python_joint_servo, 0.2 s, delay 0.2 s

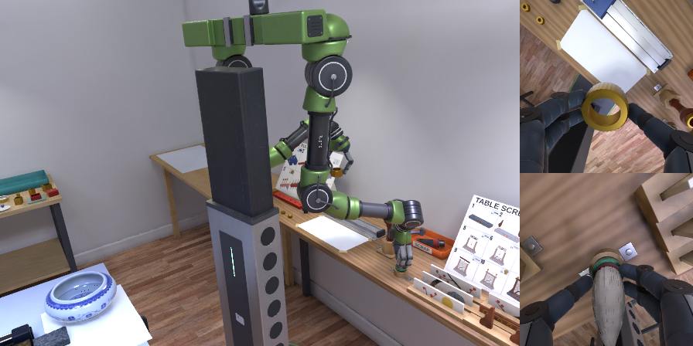R joints 36 -14 91 -139 79 -98, 342 -325 858, 0 0 -100, -60 -80 0, 30, tips 0 -24 145, 12 23 147, -12 23 147. L joints -24 1 121 21 -93 148, 426 29 1115, -4 7 -100, 45 -89 -8, 43, tips 0 30 145, 12 -30 146, -12 -30 146. Torso joints 827. Base. Camera -896 -1037 1735, 61 72 -34, 74 -66 -9
right.servo_j([0.632, -0.247, 1.590, -2.430, 1.384, -1.712])
right.gripper.move(0.030)
right.move_thumb(0.000, -0.024, 0.145)
right.move_index(0.012, 0.023, 0.147)
right.move_middle(-0.012, 0.023, 0.147)
left.servo_j([-0.423, 0.010, 2.120, 0.375, -1.622, 2.577])
left.gripper.move(0.043)
left.move_thumb(0.000, 0.030, 0.145)
left.move_index(0.012, -0.030, 0.146)
left.move_middle(-0.012, -0.030, 0.146)
torso.move(0.827)
base.move(0.000, 0.000, 0.000)

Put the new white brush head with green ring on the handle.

right.servo_j([0.631, -0.245, 1.581, -2.430, 1.377, -1.716])
right.gripper.move(0.008)
right.move_thumb(0.000, -0.009, 0.140)
right.move_index(0.012, 0.010, 0.143)
right.move_middle(-0.012, 0.012, 0.143)
left.servo_j([-0.423, 0.011, 2.119, 0.375, -1.623, 2.578])
left.gripper.move(0.028)
left.move_thumb(0.000, 0.011, 0.140)
left.move_index(0.012, -0.014, 0.142)
left.move_middle(-0.012, -0.012, 0.141)
